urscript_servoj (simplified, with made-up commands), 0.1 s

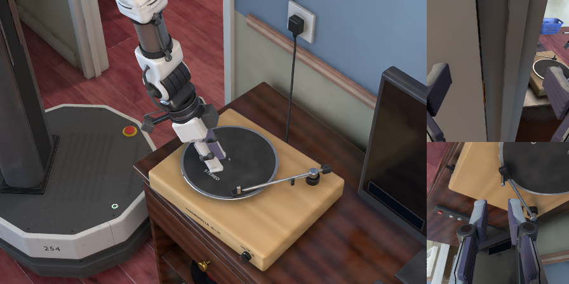R joints 106 40 101 -3 20 -33, 509 -487 193, 39 -8 -92, 10 99 -5, 22. L joints 120 41 130 98 -68 -20, 480 205 457, 61 -79 -7, -79 -61 -2, 96. Torso joints 816. Camera 592 -1406 1254, -6 67 -74, 100 7 -3
right: servoj([1.8516, 0.6927, 1.7700, -0.0480, 0.3509, -0.5730])
right: rq_move(195)
left: servoj([2.0948, 0.7140, 2.2762, 1.7063, -1.1884, -0.3465])
left: rq_move(0)
set_torso([0.816])

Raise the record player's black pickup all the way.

right: servoj([1.7090, 0.5967, 1.6438, -0.2613, 0.4320, -0.2522])
left: servoj([2.0949, 0.7161, 2.2777, 1.7036, -1.1883, -0.3482])
